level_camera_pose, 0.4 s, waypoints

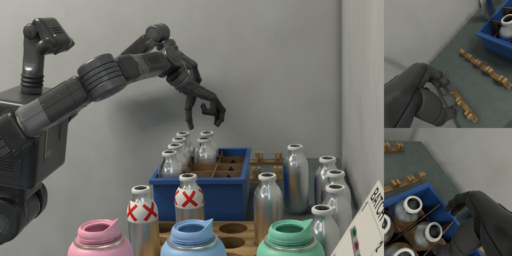R 17 380 1840, 3 100 1, 97 -3 26, 64, tips 15 7 124, 23 86 125, 6 86 125, -10 41 63, -21 40 57. L -38 330 2213, 0 100 0, -92 0 39, 26, tips 15 -27 124, 21 -68 126, 4 -67 125, -9 -33 67, -20 -33 62. Base. Camera 1384, -1 21 98, 100 5 0
R504595710503600501597497526064t500500500i500500500m500500500r500500500l500500500 L491583803500600500408500539026t500500500i500500500m500500500r500500500l500500500 B500500500

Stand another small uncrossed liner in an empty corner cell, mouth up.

R504593710503600501597497526064r500500503l500500501 L491583803500600500408500539025t501499499m500501499r499500501
